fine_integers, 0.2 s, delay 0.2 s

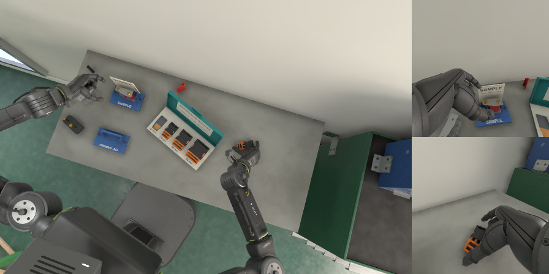R 574 -168 879, 38 43 -82, 74 -67 -1, 56, tips 12 -7 104, 13 86 105, 5 36 62, -8 34 55, -18 33 50. L 433 352 1021, 29 -51 -81, -87 -50 0, 34, tips 13 -7 104, 13 -71 105, 5 -36 62, -8 -33 56, -18 -32 51. Base. Camera 370 -91 1911, 14 7 -99, 56 -83 2
57409,-16828,87927,-25422,-11330,-7909,5573,1230,-739,10412,1283,8569,10473,540,3620,6190,-799,3393,5504,-1798,3277,5009,43273,35225,102123,23582,-13662,7634,3370,1289,-742,10444,1303,-7128,10529,518,-3615,6196,-829,-3339,5568,-1808,-3247,5053,0,0,0

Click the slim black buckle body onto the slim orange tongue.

57434,-16779,87466,-25944,-10489,-8052,5588,1229,-760,10457,1274,8609,10553,542,3603,6119,-801,3385,5501,-1773,3282,4958,43268,35212,102128,23577,-13659,7639,3354,1296,-747,10445,1306,-7146,10530,520,-3654,6141,-833,-3335,5560,-1790,-3240,5055,-2,-1,-1
